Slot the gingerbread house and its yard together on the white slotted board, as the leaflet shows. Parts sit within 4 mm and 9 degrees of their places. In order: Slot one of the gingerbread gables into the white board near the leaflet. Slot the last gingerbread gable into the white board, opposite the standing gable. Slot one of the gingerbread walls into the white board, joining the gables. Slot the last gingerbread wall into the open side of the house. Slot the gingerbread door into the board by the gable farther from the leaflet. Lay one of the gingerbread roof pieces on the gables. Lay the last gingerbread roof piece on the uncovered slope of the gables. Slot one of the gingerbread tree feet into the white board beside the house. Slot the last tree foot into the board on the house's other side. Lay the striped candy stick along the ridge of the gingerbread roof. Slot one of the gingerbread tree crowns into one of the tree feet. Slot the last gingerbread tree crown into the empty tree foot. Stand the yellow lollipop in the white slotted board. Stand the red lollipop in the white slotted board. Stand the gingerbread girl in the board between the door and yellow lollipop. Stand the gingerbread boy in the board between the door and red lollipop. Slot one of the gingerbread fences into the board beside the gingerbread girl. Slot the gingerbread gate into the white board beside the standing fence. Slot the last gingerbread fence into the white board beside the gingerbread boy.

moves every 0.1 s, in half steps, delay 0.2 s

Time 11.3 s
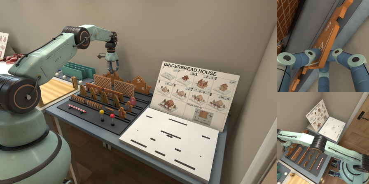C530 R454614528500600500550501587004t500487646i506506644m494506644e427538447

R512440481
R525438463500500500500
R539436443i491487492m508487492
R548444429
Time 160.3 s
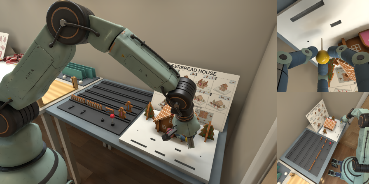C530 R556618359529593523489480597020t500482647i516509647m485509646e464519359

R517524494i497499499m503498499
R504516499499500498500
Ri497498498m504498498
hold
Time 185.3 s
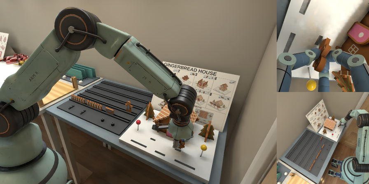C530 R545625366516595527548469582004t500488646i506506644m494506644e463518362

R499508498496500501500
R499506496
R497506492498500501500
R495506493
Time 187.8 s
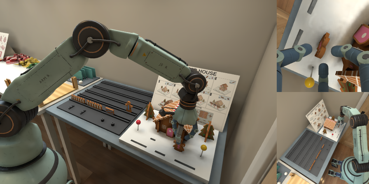C530 R546620369497600494552507585039t500470646i523514646m478513646e467524371

R437468521
R418470532502498499500
R410474544
R410480556
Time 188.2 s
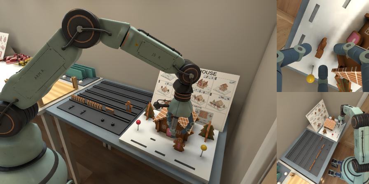C530 R537613372498600494552506585043t500470647i525515647m475515647e456514373

R416486567503500501500
R428492576504500501500
R435494585
R443498593502498499500
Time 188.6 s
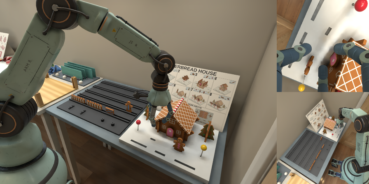C530 R518609385499600496551504586043t500470647i525514647m475515647e442505378

R446502597504498499500
R452504596
R455508598504500501500
R458512601
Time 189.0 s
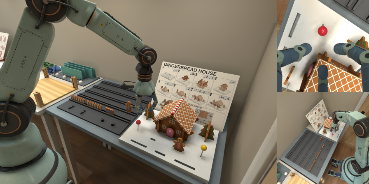C530 R506609405500600498550502586043t500470647i525514647m475515647e434502383

R461516597504498501500
R460524595
R460532587502500499500
R465532566
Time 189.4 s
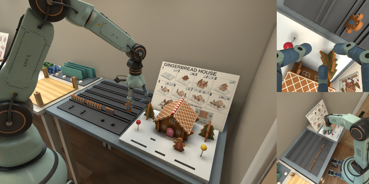C530 R496612426500600499550501587043t500470647i525515647m475515647e432504390

R472528546
R487516522
hold
R500500500
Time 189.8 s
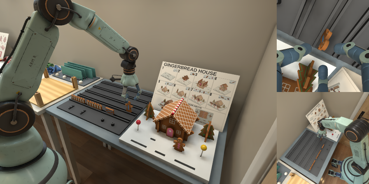C530 R489618439500600499550501587043t500470647i525515647m475515647e433507395

hold
R500502500t500506500i495497500m505497500
R500514500t500512500i490494500m510494500
R500528500t500512500i490494500m511494500
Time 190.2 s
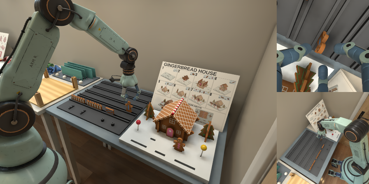C530 R489618439500600500550500587041t500471647i525514647m475514647e433507395

R500536500t500512500i489494500m511493500
R500538500t500503499i497498498m504498498
R498536501t500508497i490494495m510494495
R498530501t500502499i497499499m503498499
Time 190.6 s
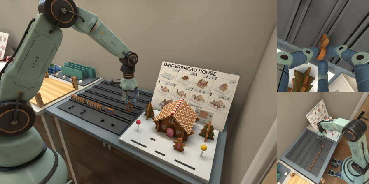C530 R489625439500600500550500587015t500485647i513508647m487508647e435509398

R500518500t500508497i491495496m509494496
Rt500513494i488491493m513491493
Rt500516492i485489490m516489489
Ri487490491m513489490
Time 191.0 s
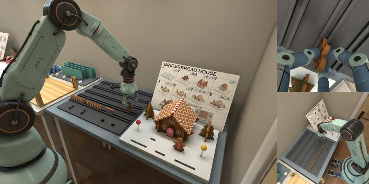C530 R489629439500600500550500587006t500487646i507506644m493506644e437511399

Ri488490492m512489491
Ri487490491m513490490
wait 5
R500498500
R500484500
R502466499
R504456494
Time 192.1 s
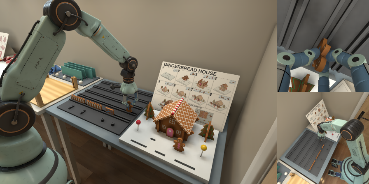C530 R489629439500600500550500587004t500487646i506506644m494506644e436510398

R508456482
R518454457
R531452433
R539454413506500498500
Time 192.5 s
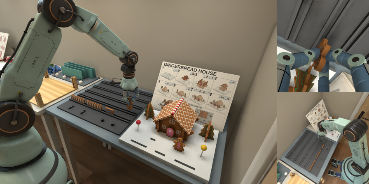C530 R491620436500600500550500587004t500487646i506506644m494506644e433506394

R540458406509500495500
R541466402514502491500
R544474401517502489500
R546486398519500489500
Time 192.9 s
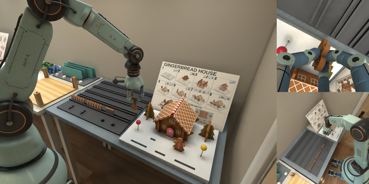C530 R499610418503600506550494586004t500487646i506506644m494506644e430500383

R547502402517500489500
R548522406517502489500
R549540412516502490500
R543556427512500491500
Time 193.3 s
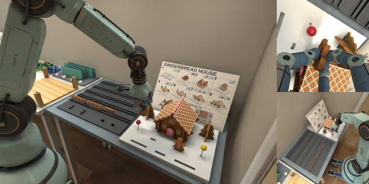C530 R509609397511597520550477584004t500487646i506506644m494506644e432499375

R537564444506500493500
R522558468
R509544488
R501522497
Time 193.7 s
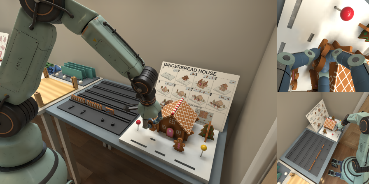C530 R518621383516595527549468581004t500487646i506506644m494506644e444504371

R500508500
hold
hold
R497504497498500501500
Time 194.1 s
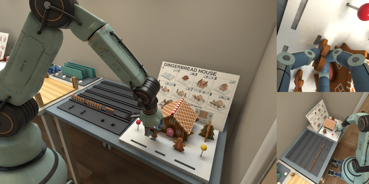C530 R519625382516595527549469581004t500487646i506506644m494506644e446506371

R495510491494500502500
R495510491
R495506493
R495504493498500501500
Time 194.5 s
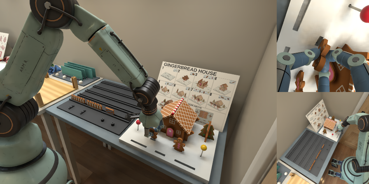C530 R518627381515596525549471582004t500487646i506506644m494506644e447506371

R499504496494500502500
R504506505486500509500
R507506514478500515500
R511506519472500517500
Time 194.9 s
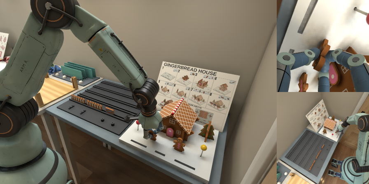C530 R518628380514597522549474583004t500487646i506506644m494506644e447507372

R513508519470500517500
R513508517473500514500
R509506514477500513500
R505502507488500507500
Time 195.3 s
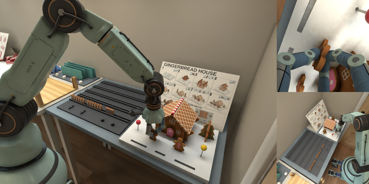C530 R520629383502600502551497586004t500487646i506506644m494506644e452512378

hold
hold
R500500500500500500500t500511494i490493493m510492493
R501498502t500504498i497497498m503497498
